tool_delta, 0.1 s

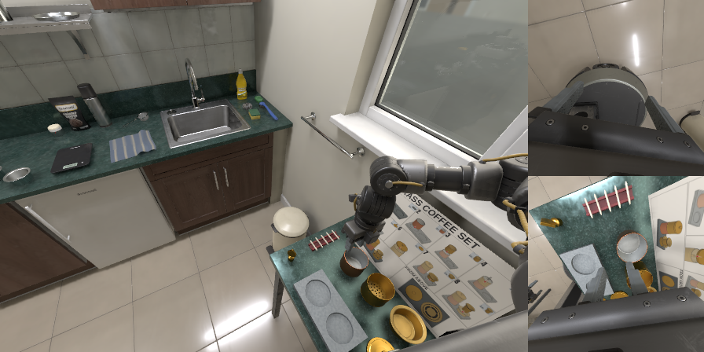R 292 639 348, 1 100 -4, 93 0 37, 36. L -297 1101 -187, 0 99 11, 0 -11 99, 110. Base. Camera 1624, 0 69 72, 100 0 0

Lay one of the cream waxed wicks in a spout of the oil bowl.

R499501500500500500500 L500500500 B502500523
